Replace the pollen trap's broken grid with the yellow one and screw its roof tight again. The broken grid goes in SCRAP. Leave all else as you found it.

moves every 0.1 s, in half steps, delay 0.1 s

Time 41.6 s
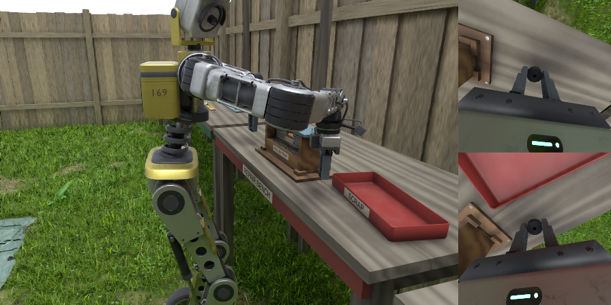C518 R567595471500600500486500401028e528531412 L528595611499600500469500595028e473520654

R498558501e503512505 L500558500
R500528500e501504502 L500528500
L500508500
hold
L500502500500500500500
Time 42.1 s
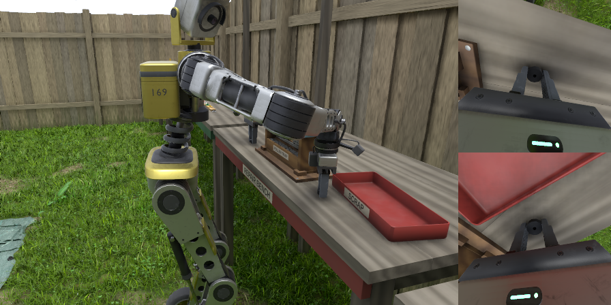C518 R567603471499600500484500401028e528533412 L528603611500600500472500596028e476521653

L500500500
hold
hold
hold
R500500500500500500522 L500500500500500500522
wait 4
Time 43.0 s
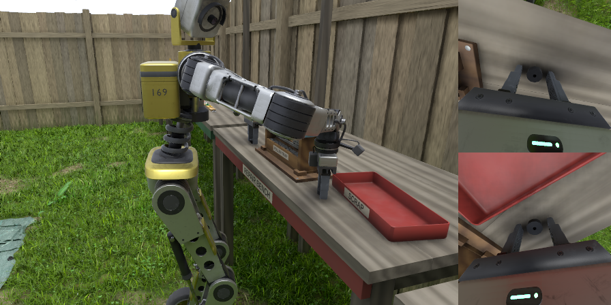C518 R567603471499600500484500401050e528533412 L528603611500600500472500596050e476521653

R500492500 L500484500
R500480500 L500462500
R500464500 L500428500500510500500
R500454500500502500500 L500400500500524500500
R501452502500516500500 L503382493500540500500
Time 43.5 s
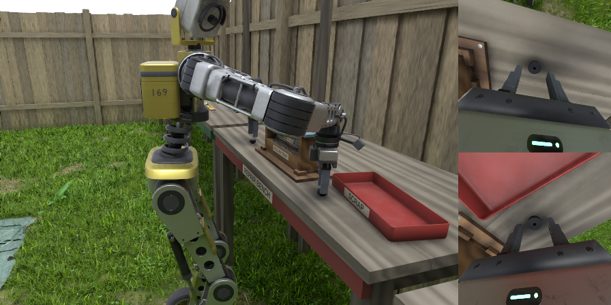C518 R567596471500600500484500401050e528531411 L528589611500600500479500598050e471520654

R501452502500536500500 L507376483500552500500
R504446502500554500500 L518386460500562500500
R506436505500564500500 L530402432501568502500
R507426507500566500500 L542430407501568502500e617446478
R510420507500562500500 L549456392500562500500
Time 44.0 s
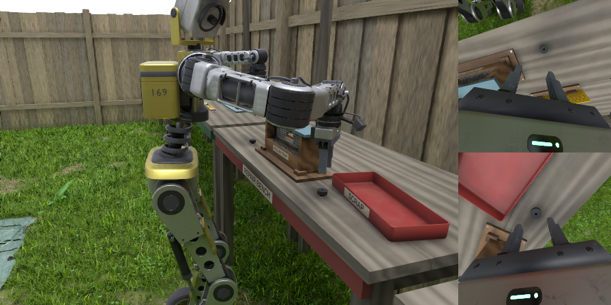C518 R568580472500600500440500420050e529526411 L534562598500600500534500594050e486512651

R511416509500560500500 L550472384500558500500
R510418510498560501500e519466513 L552478380498556501500
R510426510498556501500 L552480380498554501500
R509438509500552500500 L552480383500554500500
R506454505500540500500 L553482381499550498500e596474403
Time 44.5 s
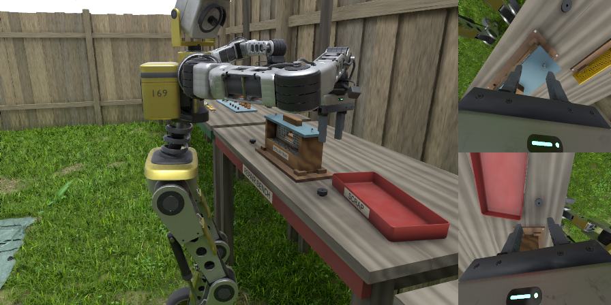C518 R571560475500600500408500460050e533519415 L547555567500600501576500565050e519502632

R504470502501528502500 L553488381497546500500e583480399
R503486500500516500500 L544514400497548500500
R501496502500506500500 L532546428499552498500
L519558462499538498500
L508552487
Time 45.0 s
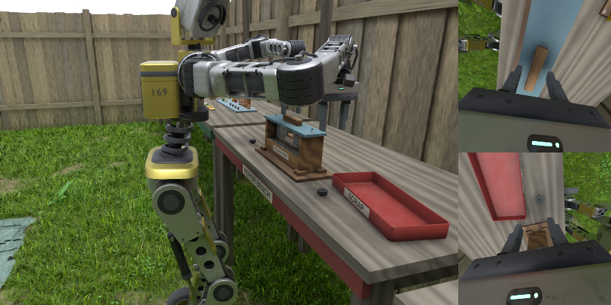C518 R571556475500600500404500473050e534517416 L557561544500600500596500528050e535503612

L502532499
L501514502500500500460
R499500498 L501502502500500500460
L501500502500500500460
L500500500500500500490
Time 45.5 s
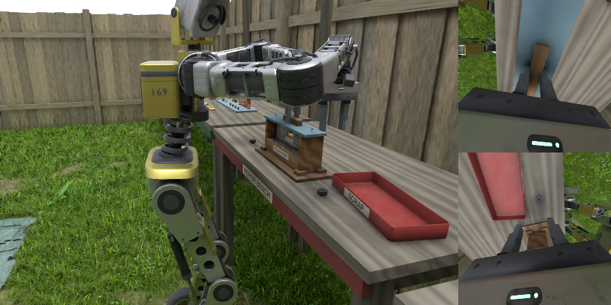C518 R571556475500600500404500473050e534517416 L557565544500600500596500527021e535506612

L500500500500500500490
L500500500500500500490
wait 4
L500480500
L500458503
L498442518
L493442539
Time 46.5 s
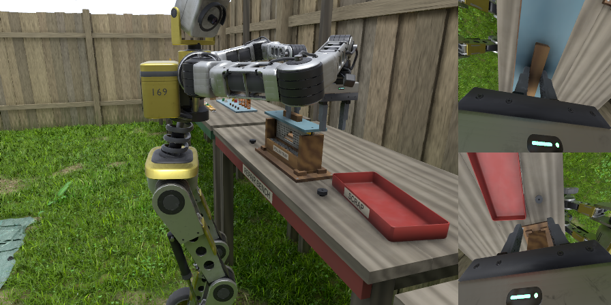C518 R571556475500600500404500473050e534517416 L557558545500600500596500527021e534503614

L488458580
R501500504500500500480 L484478612
R497500520 L480492632e419510597
R493500539 L480498634e408514592
R487498568 L479502633e404522583
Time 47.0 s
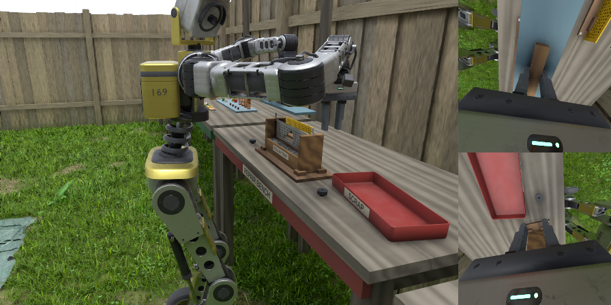C518 R571556478500600500404500473030e535517416 L553552570500600500596500527021e521502631

R483498590 L479502633e402524569
R480500607 L482502633
R478502614 L482502633
R477500617 L482500633
R479504615 L480502634
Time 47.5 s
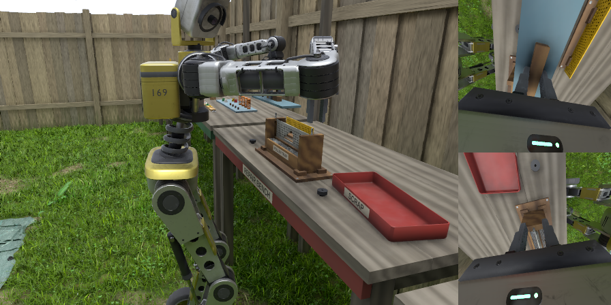C518 R565556507500600500404499473030e550516438 L548553609500600500596500527021e490511650

R479516613 L480512632
R481534604 L483528625
R486562574e514520561 L487562602
R493580539 L490596576
R499572513 L494620541
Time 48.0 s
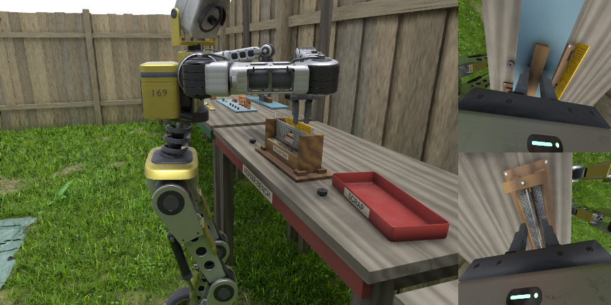C518 R561568529500600499404499473030e555520458 L543566638500600500596500527021e473518654

R500548503 L499628516e493508500
R499524498 L501628502e507506500
R499508498502500499469 L500620497e519508499
L500594497e519510499
L502562496e514508500
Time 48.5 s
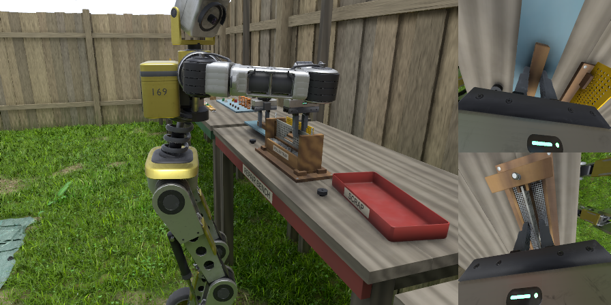C518 R561574530500600500404500473002e555523458 L543597640499600500596500527021e475520653

L500530497e509506499
L500510497e503500500
hold
hold
hold
hold
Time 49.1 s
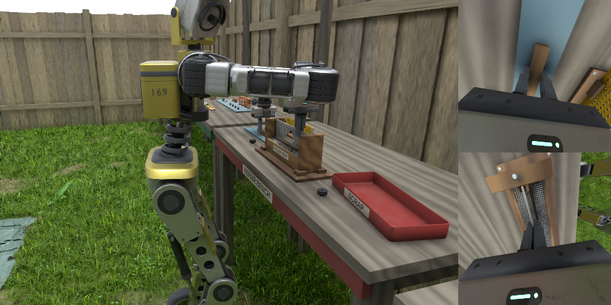C518 R561574529500600500404500473002e555523457 L543601640500600500596500527021e477521653

L500500500500500500529
hold
hold
hold
R500488500 L500488500
R500468500 L500468500
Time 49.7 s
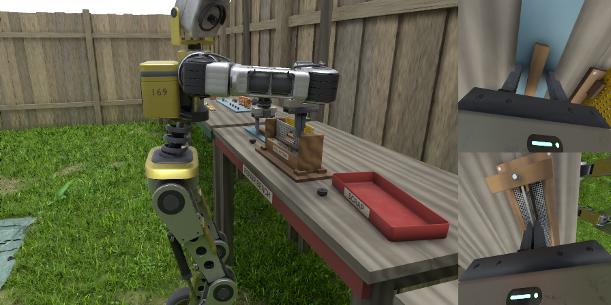C518 R561574529500600500404500473002e555523457 L543601640500600500596500527050e477521653

R500442500 L515444490499500498485
R500418500 L539428475
R502402499499500498500 L569428459
R503392498501500494500e495430503 L591440445
R510394483502504489500e487418485 L604450439e609478474
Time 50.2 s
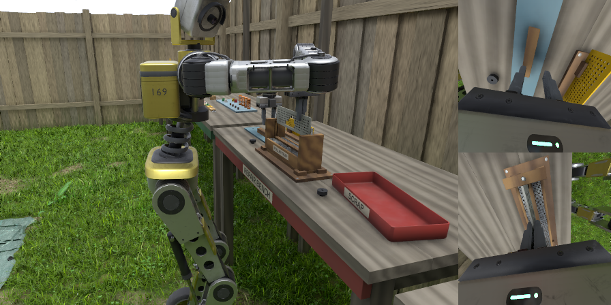C518 R561558529501600500404501473002e555515458 L551586635501600500596499527035e481519653

R523402452503506480500e476418453 L606456435
R533436422503506476500e468440424 L604458436
R540484398502506479500e466484399 L600462437
R545524387502506482500e462520387 L585466447
R547542383503506483500e456538389 L562476463
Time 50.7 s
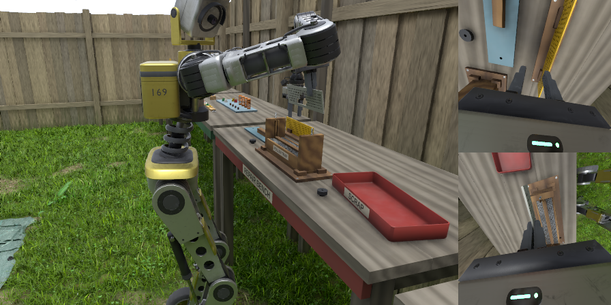C518 R569539512519598502404519478002e547501437 L580574617500600500596500527035e514513639

R544546386503506483500e448544395 L535486480
R542548387503506483500e439544403 L514496492
R545548387502504482500e433546413
R544548386502504482500
R544546386503504483500 L498500501
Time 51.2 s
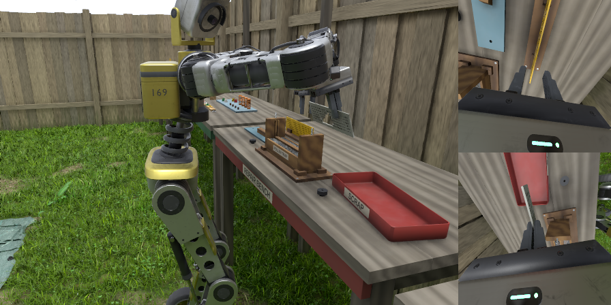C518 R581552481534594503408534483002e530513412 L587571613500600500596500527035e518512635

R544546386503506483500
R544546386503506483500
R542546387504504485500
R543548391504504485500
R540552398504504485500
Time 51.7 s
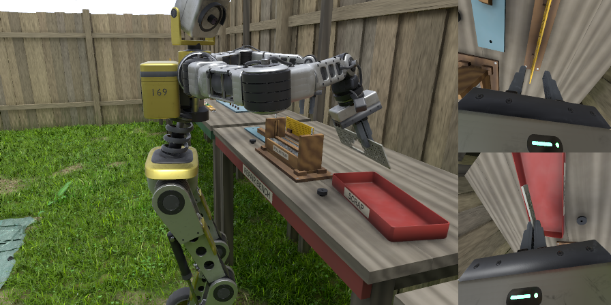C518 R592564451547588505413548488002e511519400 L587571613500600500596500527035e518512636

R531552419502504486500
R519544447502504486500
R510530476503502490500
hold
hold
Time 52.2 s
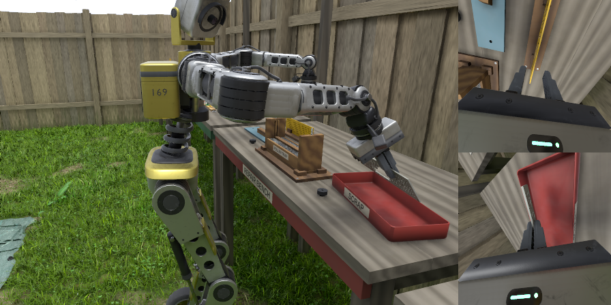C518 R598575435557582506418557492002e504521398 L587571613500600500596500527035e518512636

hold
hold
hold
R501500502
hold
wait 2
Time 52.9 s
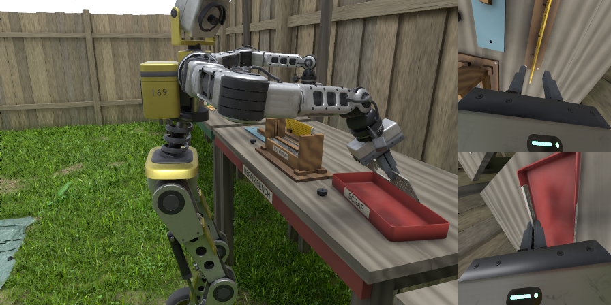C518 R599575435557582506418557492002e505521398 L587571613500600500596500527035e518512636

R500518500 L500518500
R500538500 L502538499
R500560500 L502562499
R500570500 L502572499
R500564500 L500564500
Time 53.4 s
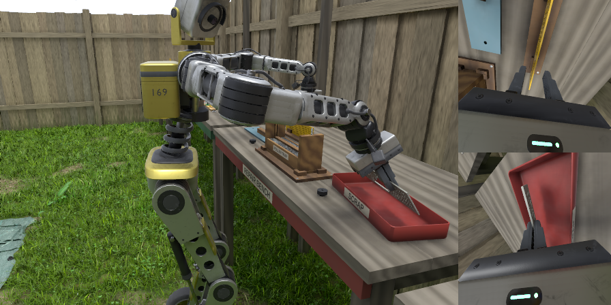C518 R599586435557582506418557492002e506523398 L587583613500600500596500527035e519517635

R498546501 L501546502500500500500
R500522500 L500522500
R500506500 L500508500
L500500500
hold
L500498500500500500465
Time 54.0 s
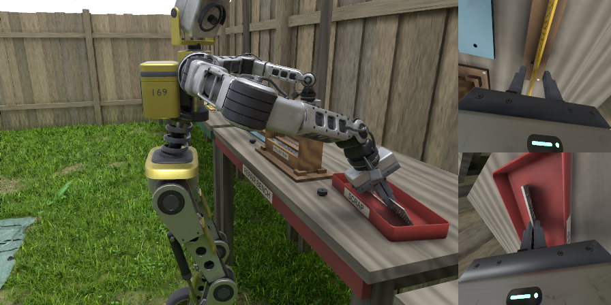C518 R599593435557582506418557492002e507525399 L587589613500600500596500527035e520520635

hold
hold
hold
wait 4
R499500498
hold
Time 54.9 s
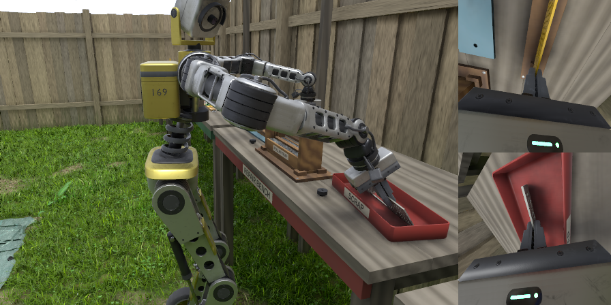C518 R599592435557582506418557492002e507525399 L587589613500600500596500527002e519520635

hold
hold
R500502500500500500533
hold
hold
hold
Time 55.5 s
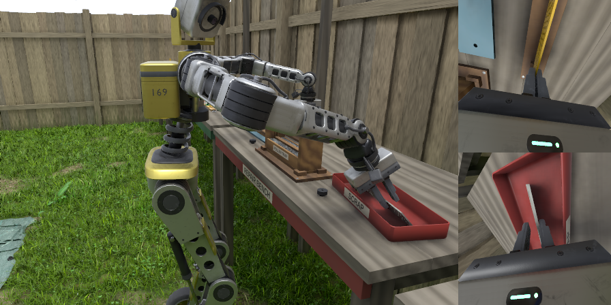C518 R598593435557582506418557492034e507525399 L587589613500600500596500527002e519520635

R496494501 L500488500
R490484500 L500466500
R482472498 L498440494
R476464497 L494422482
R474464498495494503515 L486420453
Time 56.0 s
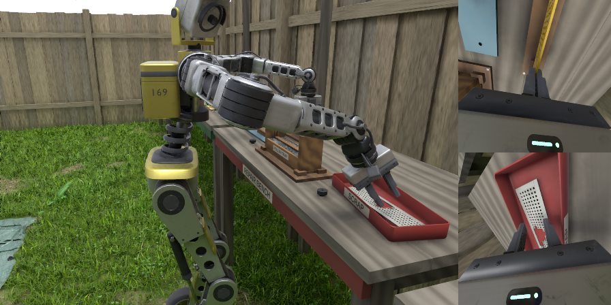C518 R596590435557582506418557492035e505524398 L587582613500600500596500527002e519517635

R480468502485480510500 L474430415
R480476514477464516500 L466444387e514466482
R476484529471452521500 L464454376
R466492546470446524500e534494510 L464458376
R458500562472444527500e545492515 L464460376
